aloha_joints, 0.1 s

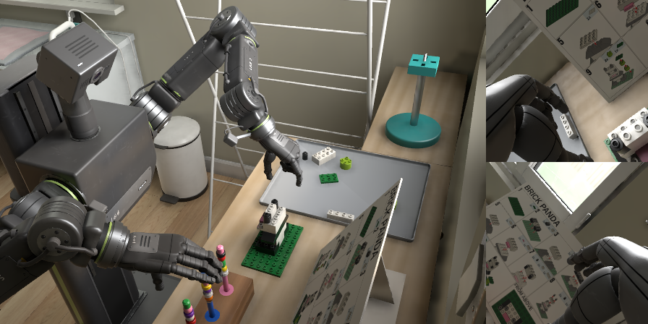R joints 147 78 -111 115 101 -61 17, 470 -281 286, 31 14 -94, 85 40 34, 81, tips 13 -10 103, 18 89 104, 3 90 105, -11 90 102, -24 88 86. L joints 137 40 -117 120 86 -67 78, 481 114 165, 0 -1 -100, -100 2 0, 37, tips 13 -5 105, 13 -74 106, 5 -36 62, -9 -34 55, -18 -33 50. Torso joints 506. Base. Camera 771 -652 854, -36 70 -61, 91 40 -8
[2.388, 0.704, -2.046, 2.096, 1.500, -1.172, 1.362, 0.46, 0.013, -0.005, 0.105, 0.013, -0.074, 0.106, 0.005, -0.036, 0.062, -0.009, -0.034, 0.055, -0.018, -0.033, 0.050, 2.571, 1.356, -1.936, 2.007, 1.764, -1.073, 0.293, 1.00, 0.013, -0.010, 0.103, 0.018, 0.089, 0.104, 0.003, 0.090, 0.105, -0.011, 0.090, 0.102, -0.024, 0.088, 0.086, 0.506, 0.000, 0.000, 0.000]

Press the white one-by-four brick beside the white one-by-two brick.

[2.299, 0.724, -2.117, 1.939, 1.441, -1.080, 1.230, 0.70, 0.013, 0.008, 0.104, 0.013, -0.086, 0.105, 0.005, -0.036, 0.062, -0.009, -0.034, 0.055, -0.018, -0.033, 0.049, 2.571, 1.356, -1.936, 2.006, 1.765, -1.073, 0.293, 1.00, 0.013, -0.010, 0.103, 0.018, 0.089, 0.104, 0.003, 0.090, 0.105, -0.011, 0.090, 0.102, -0.024, 0.088, 0.086, 0.506, 0.000, 0.000, 0.000]
